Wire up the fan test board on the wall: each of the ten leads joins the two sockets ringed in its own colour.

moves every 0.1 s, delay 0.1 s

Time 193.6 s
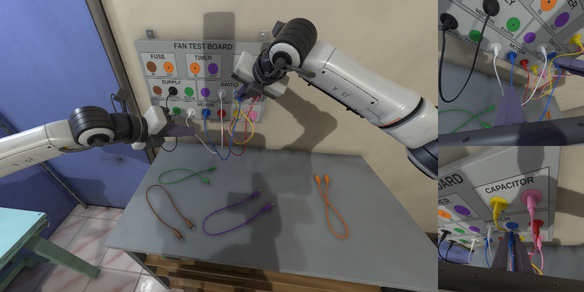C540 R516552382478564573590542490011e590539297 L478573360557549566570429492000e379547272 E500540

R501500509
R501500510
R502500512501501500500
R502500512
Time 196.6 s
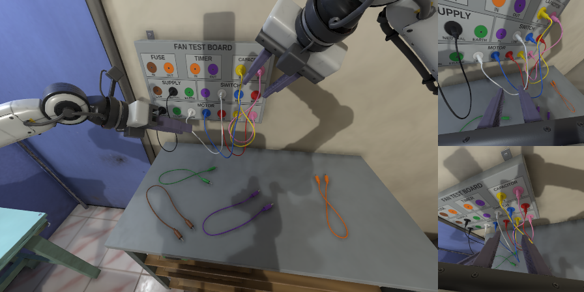C540 R522533348473573563581552474049e600529292 L473568353565558550575461447033e375539269 E500540

R499511471473511519500 L493518491509518514500
R498517472474512518500e509505495 L493523492509518513500
R499522474474513517500e515507491 L493528492508517512500
R499525475474513516500 L494533492507516512500
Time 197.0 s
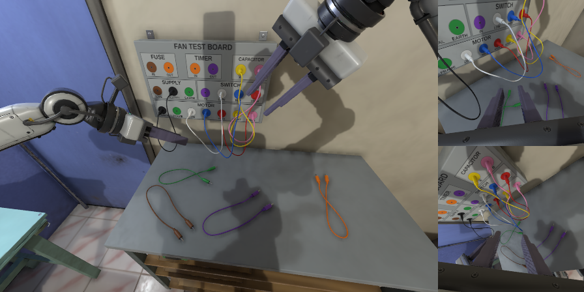C540 R522540335460584537558555439049e603531290 L470578349565565540564483425033e375542268 E500540

R499529475474512515500 L496536495507515512500
R498532475475512515500 L503538501506512509500
R499536476476512514500 L513539507504508506500
R499538478476512513500 L519536513503505504500
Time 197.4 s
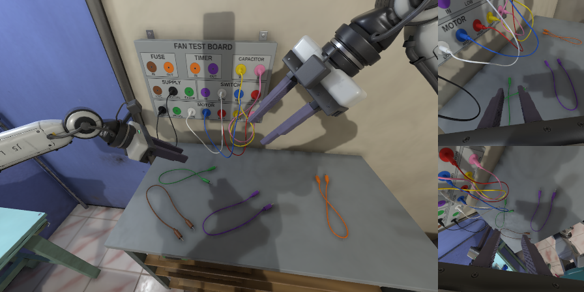C540 R521554324446583514533536413049e610543285 L472594349562570534550498414033e378547271 E500540

R499540479476511512500 L521530516
R498538480479510511500 L520524515
R499534483482509509500 L517518512
R500527488486507507500 L513514509
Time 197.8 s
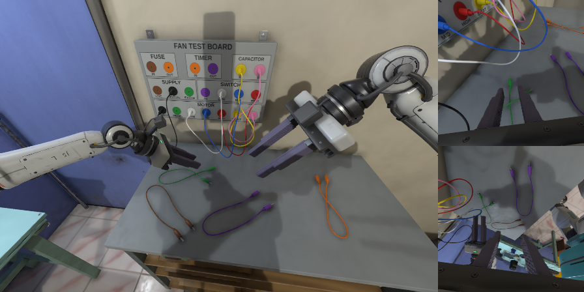C540 R521569316434575499515512402049e616553277 L480605355562571534548500412033e384551278 E500540

R499519492490504505500 L509511507
R499511495494502503500 L505506505
R500505498498501501500 L502502502
hold
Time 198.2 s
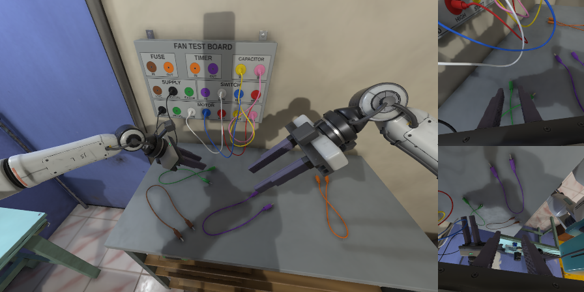C540 R521576313429570493509500400049e619558271 L483609358562571534549500413033e389554281 E500540

hold
L504507503
L510514506e510504507
L515521508e515506510
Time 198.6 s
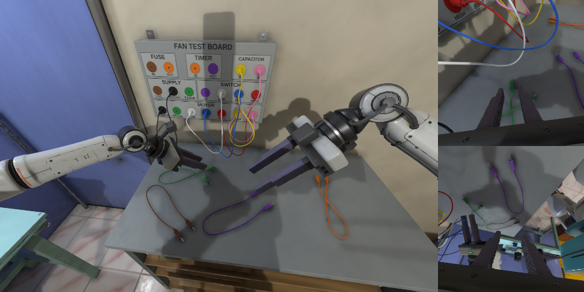C540 R521576313429571494509500400049e619558271 L485612359562571534549500413033e391555283 E500540

L517523510500499500500
L515522509
L511515507
L505509503
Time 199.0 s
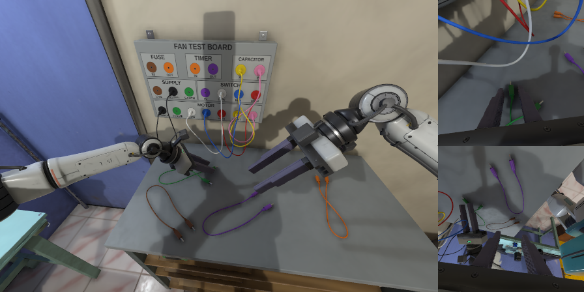C540 R521577313429571494509500400049e619558271 L492621363562571534549500413033e398559287 E500540

hold
hold
L500501500500500500467
hold
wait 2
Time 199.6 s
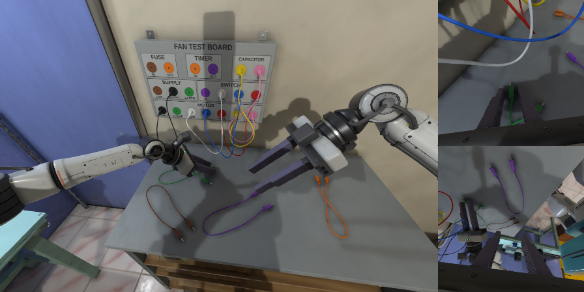C540 R521577313429571494509500400049e619558271 L492621363562571535549500413032e399559287 E500540

L500501500
hold
hold
hold
L499493499
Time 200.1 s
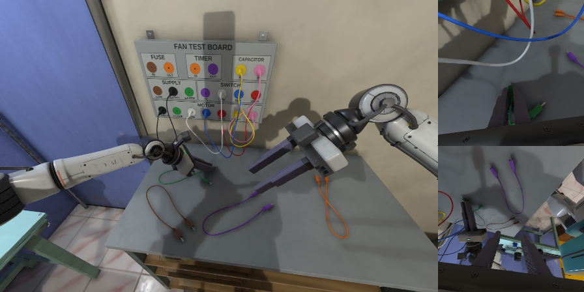C540 R521577313429571494509500400049e619558271 L492621363561571535549500413011e399559287 E500540

L498484498
L494472496
L488465490
L479459484
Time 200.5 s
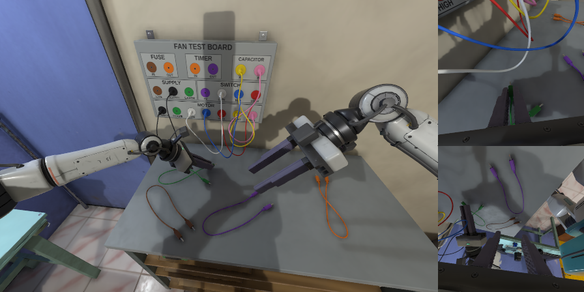C540 R521577313429570494509500400049e619558271 L490613361561571535549500413011e394554285 E500540

L471458477
L467457474
L468456472
L480452472501502497500
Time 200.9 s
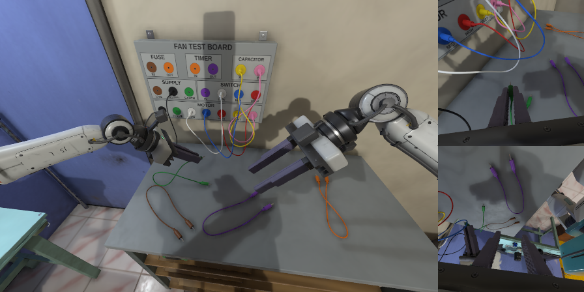C540 R521577313429570494509500400049e619558271 L477594351561571536550501413011e380546274 E500540

L494448472502502495500
L508446473503503493500e489485485
Re499501501 L518446474503504492500e493485491
R500500500 L522446474503504492500
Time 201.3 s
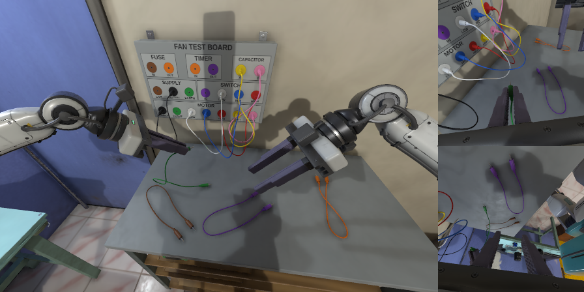C540 R521577313429570494509500400049e619559271 L476572339568564536547500412011e374540266 E500540

L522446474504504492500
L522445474504504492500
L521447473503504492500
L520449473503505492500
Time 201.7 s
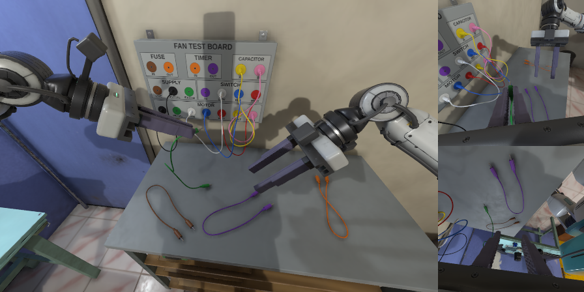C540 R521576313429571494509500400049e619559271 L486547328577554536542500409011e374534266 E500540

L518451475503505493500
L515456479502504495500e503485504
L512463483501503496500
L508470489501502497500
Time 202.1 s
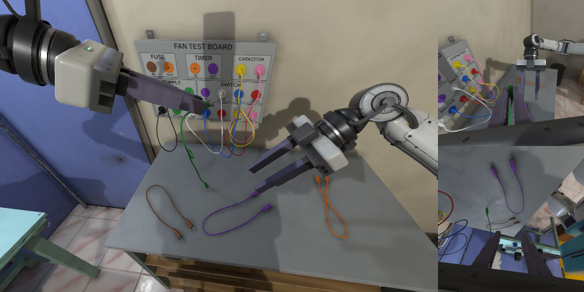C540 R521577313429570494509500400049e619559271 L493527317583545533536500407011e375528268 E500540

L504476494501501498500
L502480497
L502481498
L501482498500500499500
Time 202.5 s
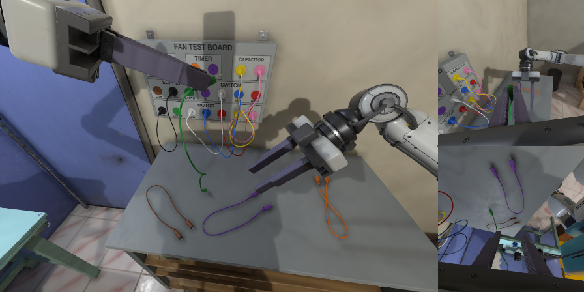C540 R521577313429571494509500400049e619559271 L495516314584543532535500406011e377524270 E500540

L500482499
L500481500
L501479500
L501474500
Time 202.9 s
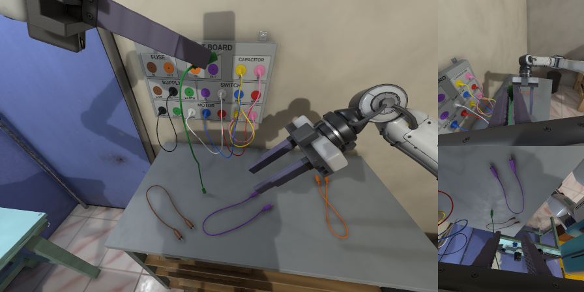C540 R521577313429571494509500400049e619559271 L495509314585542532535500406011e379522271 E500540

L500471500
L500474500
L500480500
L500490500
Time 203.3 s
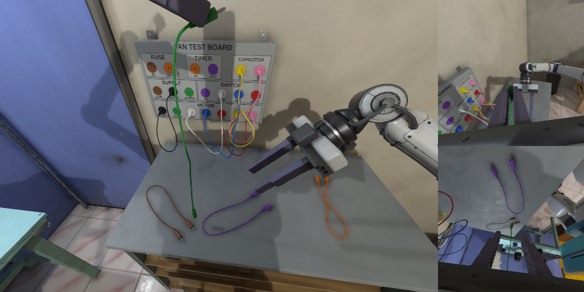C540 R521577313429571494509500400049e619559271 L495496314585543531535500406011e383515274 E500540

L500497500
hold
L500500500
hold
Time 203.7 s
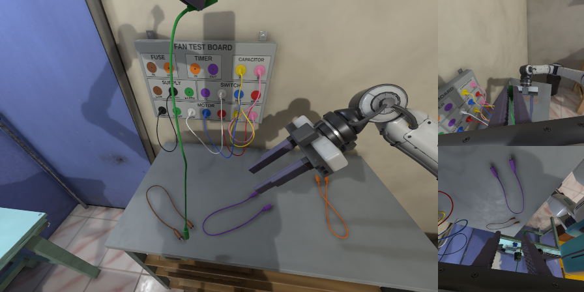C540 R521577313429571494509500400049e619559271 L495495314585542532535500406011e384515274 E500540

hold
hold
hold
hold
